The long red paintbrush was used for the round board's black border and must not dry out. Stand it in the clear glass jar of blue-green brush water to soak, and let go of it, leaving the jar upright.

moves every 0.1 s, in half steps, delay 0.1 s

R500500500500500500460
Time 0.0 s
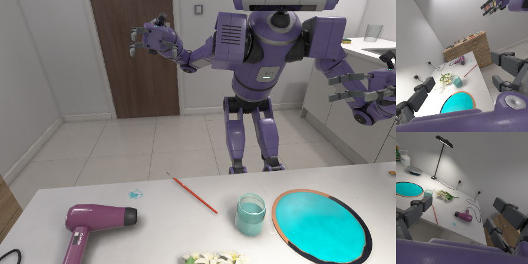C531 R462540451513517402405474483128e487581570 L604562403402515484487523596128e683612471

R499506494502500502460
R496516484507498503460
R495534466515496506500
R494554448524494509460
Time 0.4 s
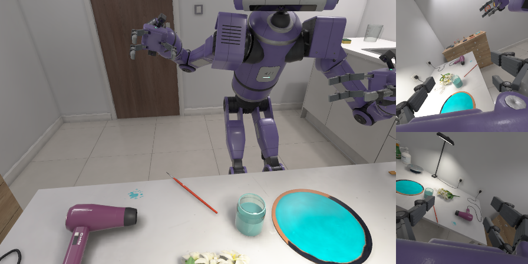C531 R461542449514520403406473481113e485580570 L604562403402514483487523596128e683612471

R501566437528494510460
R508570434530494512460
R516570435532492511467
R520570434532492511500
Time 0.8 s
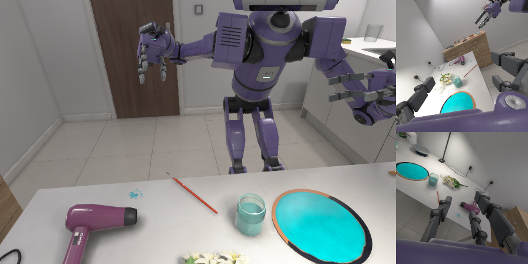C531 R462557435517542411409471469042e472568566 L604562403402515483487523596128e683612471

R524570434532494513500
R531570435530494514500
R537568438530494512500
R537566438530494512500
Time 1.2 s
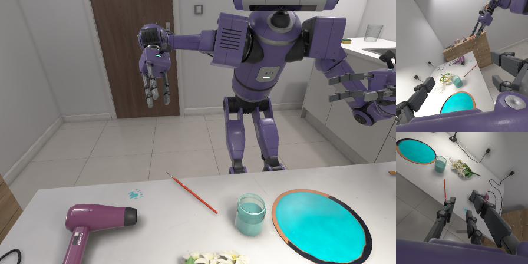C531 R468573420517563424414472457034e455550553 L604562403402515483487523596128e683612471

R539566439532492513500
R541566439532492513500
R544566441530492512500
R546566442530492512500
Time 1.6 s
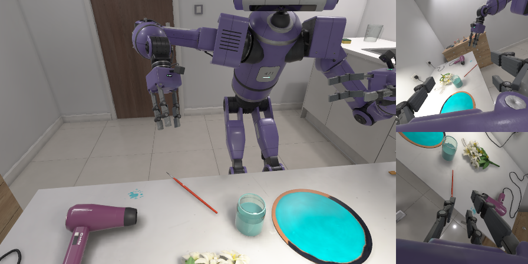C531 R477587407515581443420476446034e441535526 L604562403402515483487523596128e683612471

R546566444530494514500
R546566442530494514500
R546566444526492510500
R544566447519494507500
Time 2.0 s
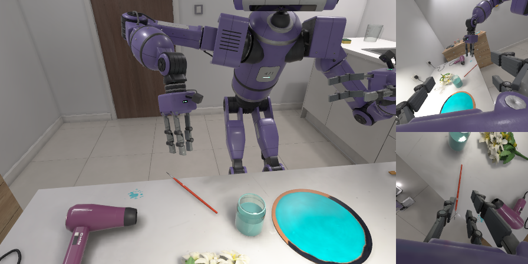C531 R487602394509593464425483436034e438526490 L604562403402515483487523596128e683612471

R539564452511498504500
R532558459
R522546470500500500500
R511530482
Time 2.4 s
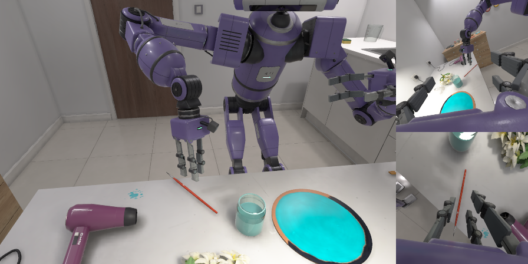C531 R496616384507596472427486434034e445522465 L604562403402515483487523597128e683612471

R505514491
R502506498
hold
hold
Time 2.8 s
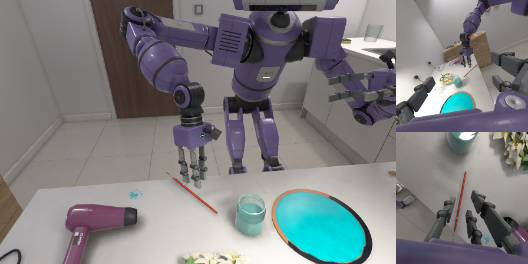C531 R497619382507595471427486434034e447521459 L604562403402515483487523596128e683612471

R500500500502500500500
R501512494509500503500
R500526488515500504500
R500540486523498507500
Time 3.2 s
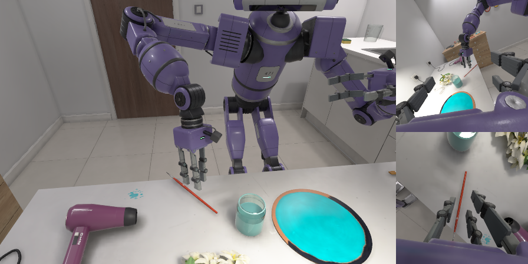C531 R497621381506597475427488433034e448521457 L604562403402515483487523596128e683612471

R498546488529498508500e553492421
R499546492529500508500e555494425
R499540494523500507500e547506438
R500532500515500504500e529508463
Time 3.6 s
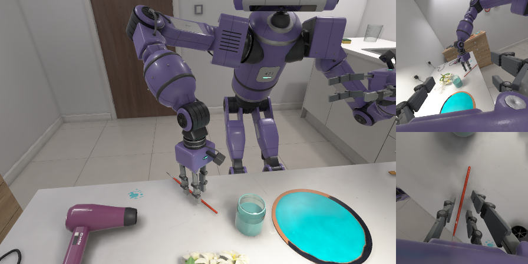C531 R496631379501600496428498431034e458520442 L604562403402515483487523597128e683612471

R500520500e512508484
hold
R500504502
hold
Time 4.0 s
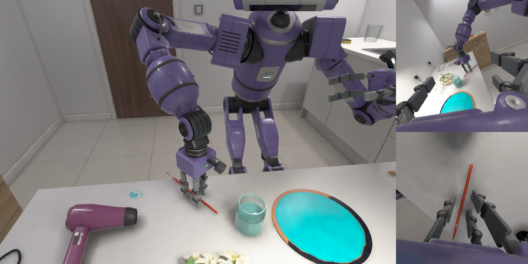C531 R497634379500600500428500431034e462522437 L604562403402515483487523596128e683612471

hold
R500504500500500500490
R500504500500500500490
R500504500500500500490
hold
R500504502500500500469
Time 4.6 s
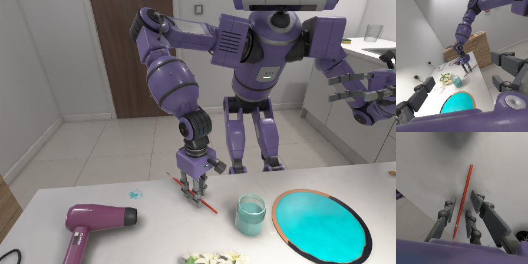C531 R497634379500600500428500431026e462522437 L604562403402515483487523596128e683612471

hold
hold
hold
R499498496
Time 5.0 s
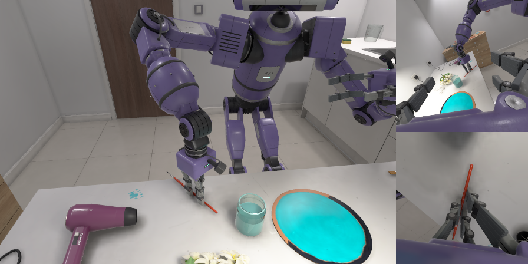C531 R497635379500600500428500431006e462522437 L604562403402515484487523596128e683612471

R502490488498502500500
R504478475496504499500
R504456457488510498500
R501434439481518497500
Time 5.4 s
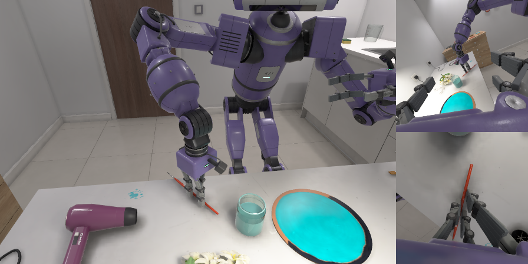C531 R497631375500600497426499433006e463521436 L604562403402515484487523596128e683612471

R504424433475522496500
R506424432473524496500
R511426438473524496500
R513428441473524496500e496488511
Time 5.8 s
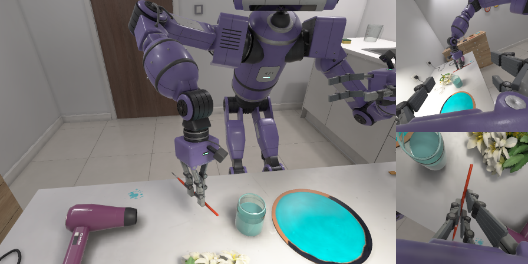C531 R498615360502598479415490448006e461517440 L604562403402514484487523596128e683612471

R516432447473524496500e495492509
R519436453473526496500
R522440456471526496500
R525442462471524496500
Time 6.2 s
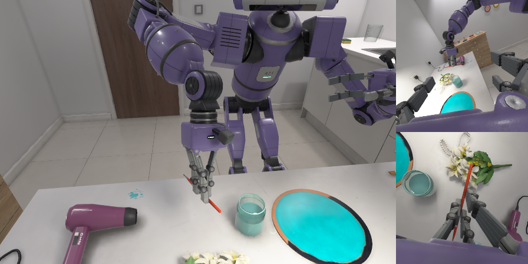C531 R502600349498591459407484468006e461514441 L604562403402515484487523596128e683612471

R525446468473524496500
R526450472473524496500
R529454475473524496500
R531458479473524494500
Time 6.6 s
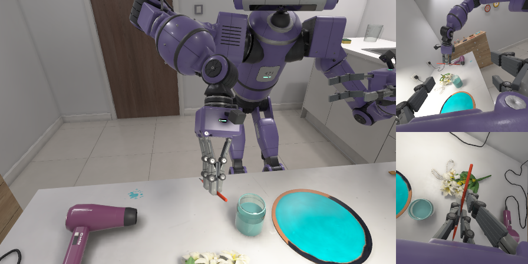C531 R508588342492581442402483490006e463511441 L604562403402515484487523597128e683612471

R532462483473524494500
R532464485473524496500
R531468489473526496500e527498476
R531472493473526496500
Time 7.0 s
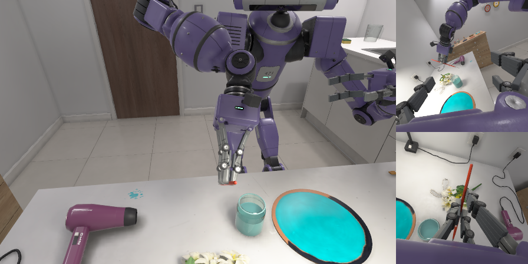C531 R515579338483568428402487511006e467509437 L604562403402515484487523596128e683612471

R529478494473526496500
R532482495473524496500
R530488497475522496500
R526490498477520497500
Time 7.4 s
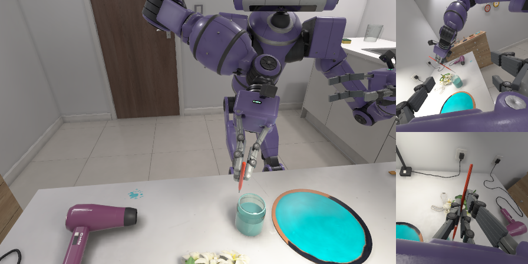C531 R522575337470553420405495532006e475508431 L604562403402515484487523596128e683612471

R516494500484516498500
R508498501491510497500
R504500501496504499500
hold
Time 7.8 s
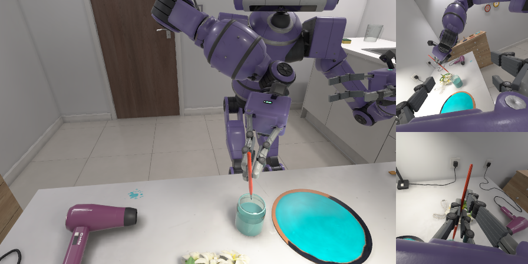C531 R525573337463545419409500541006e482508426 L604562403402515483487523596128e683612471

R500500500
hold
R500502500
R502518502
R503538506
R506558511e509526482
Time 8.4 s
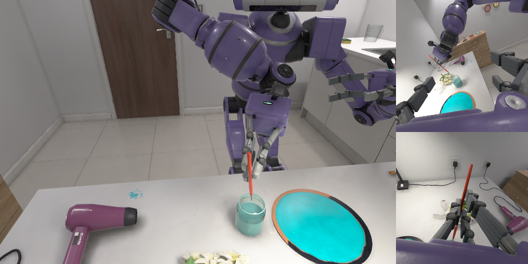C531 R525575337463544418409500542006e483509425 L604562403402515483487523596128e683612471

R507574519e501546480
R509578521e493570479
R511572519e483584484
R506556515e482576491
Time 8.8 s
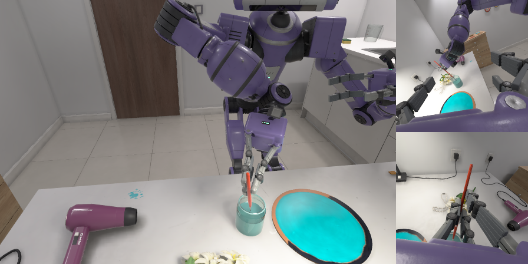C531 R527590341463544419409500542006e484519421 L604562403402515483487523596128e683612471

R504540512e484564498 Le500500502
R503524508e486546502
R501514504e494528501
Re498512500
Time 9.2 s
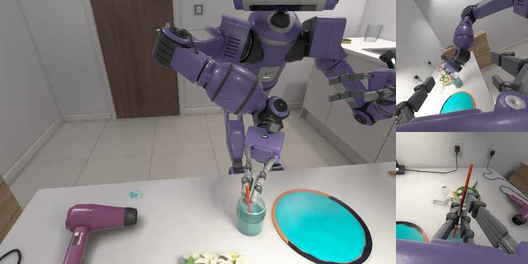C531 R528599344463544419409500542006e480533420 L604562403402515483487523596128e683612471

hold
hold
hold
R500504500500500500529
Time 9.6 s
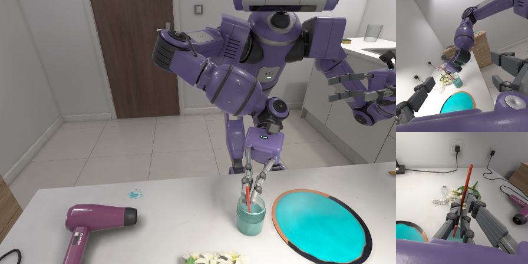C531 R528600344463544418409500542006e480535420 L604562403402515483487523596128e683612471

hold
hold
hold
R500502500500500500500
hold
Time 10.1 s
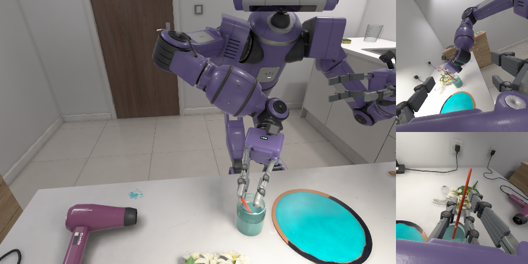C531 R528600344463545419409500542032e480535420 L604562403402515483487523597128e683612471

R500498500
hold
R503496508500500500540
R511488521500500500540e502484500
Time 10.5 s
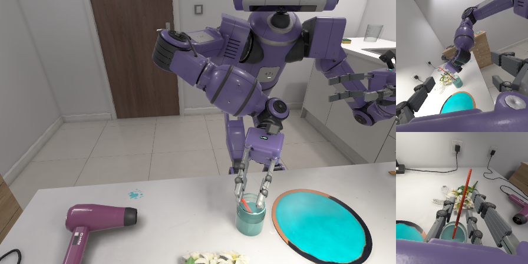C531 R528600344463545419409500542035e480535420 L604562403402515483487523596128e683612471

R518476538506500497540e504466501
R526466553515500494540e503444506 Le501498504
R527458559523500490540e502436512
R527454559526502488540e495444517
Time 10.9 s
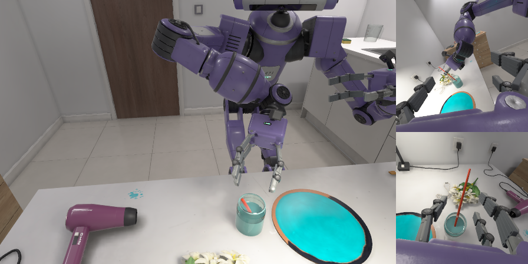C531 R533594353465552422409500541083e481527420 L604563403402514484487523597128e683612471

R525452555526502488536
R522452549526500488500
R518458540523500490500
R514470526515500494500
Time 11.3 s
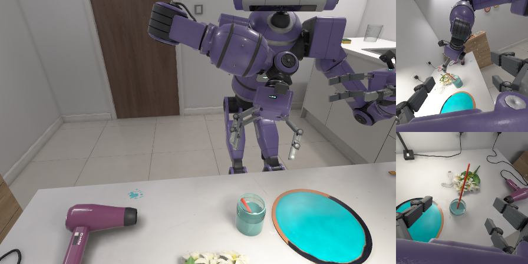C531 R538583365470568433409500541128e478517425 L604562403402514484487523596128e683612471

R508482513510500497500
hold
hold
hold
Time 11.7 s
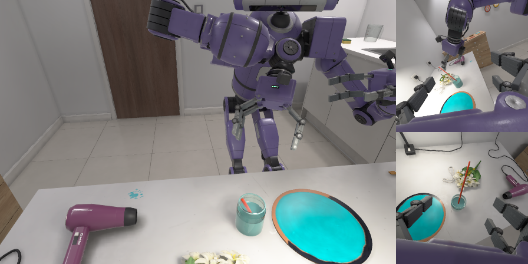C531 R539580368471573437409500542128e477514426 L604562403402514484487523597128e683612471

R500500502
hold
R500500500
hold
hold
